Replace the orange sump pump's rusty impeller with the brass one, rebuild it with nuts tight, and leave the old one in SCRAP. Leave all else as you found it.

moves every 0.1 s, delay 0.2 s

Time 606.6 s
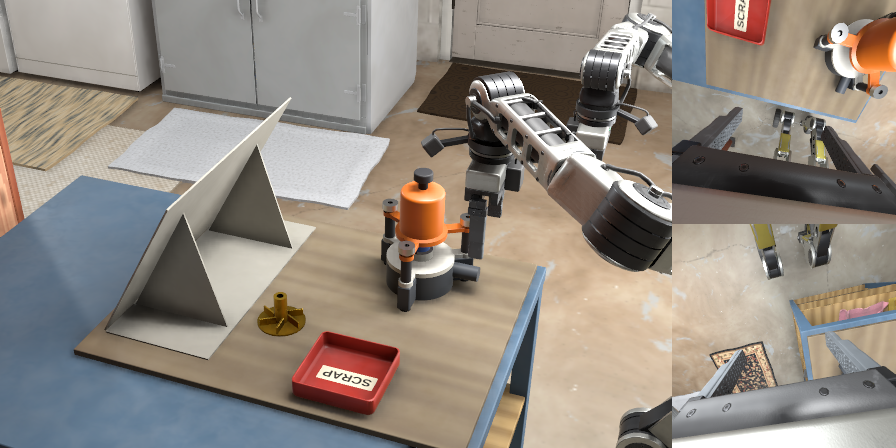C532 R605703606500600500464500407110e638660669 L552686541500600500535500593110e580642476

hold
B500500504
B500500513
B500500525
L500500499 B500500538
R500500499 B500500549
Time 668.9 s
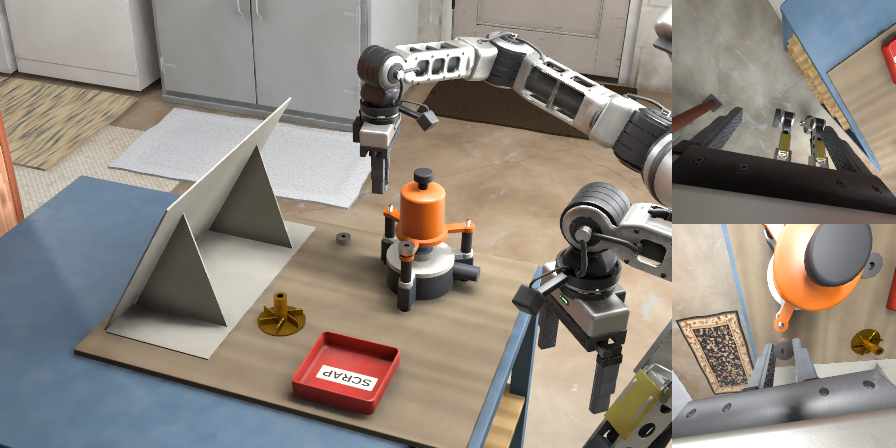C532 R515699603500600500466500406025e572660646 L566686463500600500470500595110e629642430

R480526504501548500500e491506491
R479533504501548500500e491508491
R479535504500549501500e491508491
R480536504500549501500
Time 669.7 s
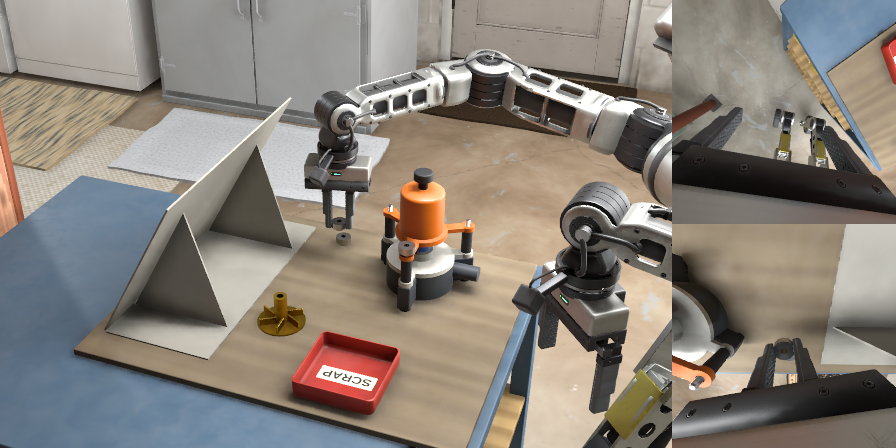C532 R497723607500600500403500524025e563664636 L566686463500600500470500595110e629642430

R496525501500511500500
R499515501
R500508500
hold
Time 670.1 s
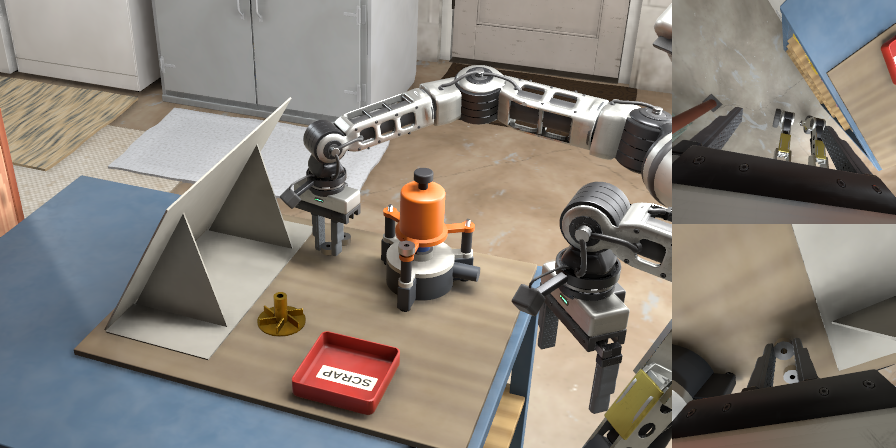C532 R493736608500600500417500556025e560670632 L566686463500600500470500595110e629642430

R500501500
hold
hold
R500501500500500500511
hold
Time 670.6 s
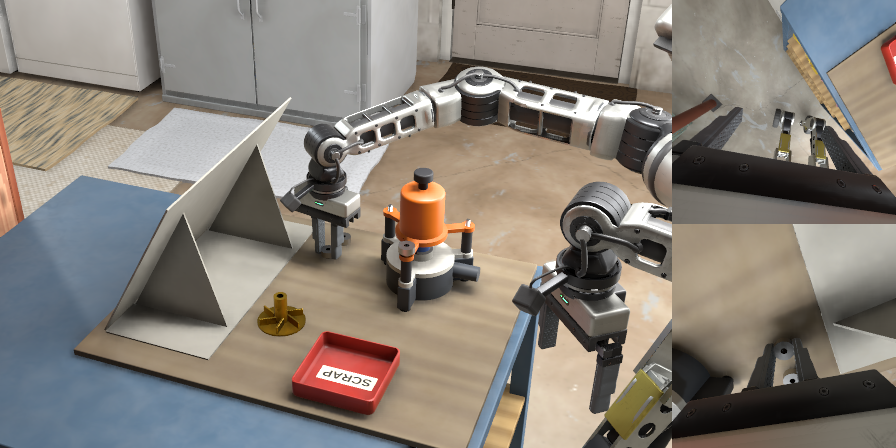C532 R493737608500600500417500556025e560671632 L566686463500600500470500595110e629642430

hold
hold
R500493500
R500482499500501500500
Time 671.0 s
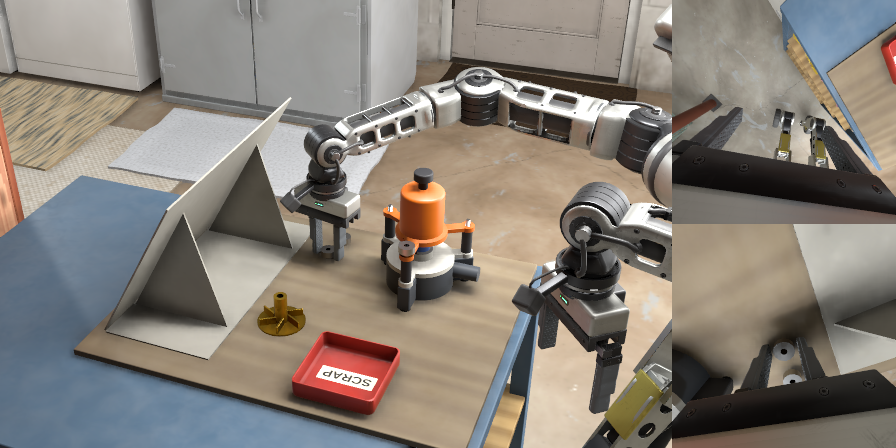C532 R493737608500600500417500556036e560671632 L566686463500600500470500595110e629642430

R502470496500506500500
R503460491500514500500
R507459483500526500500e501479497
R512467473500539500500e500480495
